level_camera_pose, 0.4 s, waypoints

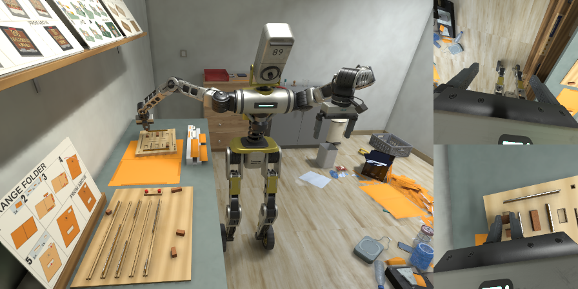R -475 687 1482, -10 87 48, 98 0 21, 17. L 434 377 779, 0 100 0, -100 0 -8, 110. Base. Camera 1603, 1 48 88, 100 -2 0
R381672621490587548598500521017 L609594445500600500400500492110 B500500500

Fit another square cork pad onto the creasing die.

R381675622490587549598500520000
